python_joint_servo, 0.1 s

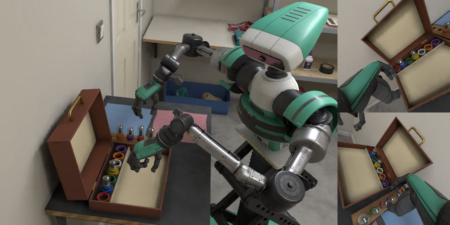R joints 89 81 -74 134 -113 72 -130, 444 -240 177, 0 0 -100, 99 10 0, 36, tips 15 21 124, 24 72 125, 6 72 125, -10 40 66, -22 39 60. L joints 78 36 -60 100 61 -77 26, 563 63 176, -1 0 -100, -86 50 1, 35, tips 15 -22 124, 24 -72 125, 6 -72 125, -10 -40 66, -21 -39 60. Torso joints 237. Base. Camera 890 860 931, -38 -76 -53, -91 41 6
right.servo_j([1.555, 1.417, -1.285, 2.337, -1.974, 1.255, -2.272])
right.gripper.move(0.036)
right.move_thumb(0.015, 0.021, 0.124)
right.move_index(0.024, 0.072, 0.125)
right.move_middle(0.006, 0.072, 0.125)
right.move_ring(-0.010, 0.040, 0.066)
right.move_little(-0.022, 0.039, 0.060)
left.servo_j([1.360, 0.634, -1.039, 1.744, 1.066, -1.346, 0.448])
left.gripper.move(0.035)
left.move_thumb(0.015, -0.022, 0.124)
left.move_index(0.024, -0.072, 0.125)
left.move_middle(0.006, -0.072, 0.125)
left.move_ring(-0.010, -0.040, 0.066)
left.move_little(-0.021, -0.039, 0.060)
torso.move(0.237)
base.move(0.000, 0.000, 0.000)

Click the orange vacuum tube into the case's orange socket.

right.servo_j([1.554, 1.500, -1.270, 2.376, -1.917, 1.223, -2.348])
right.gripper.move(0.037)
right.move_index(0.024, 0.073, 0.125)
right.move_middle(0.006, 0.073, 0.125)
right.move_little(-0.021, 0.039, 0.059)
left.servo_j([1.362, 0.590, -1.049, 1.707, 1.061, -1.326, 0.425])
left.gripper.move(0.036)
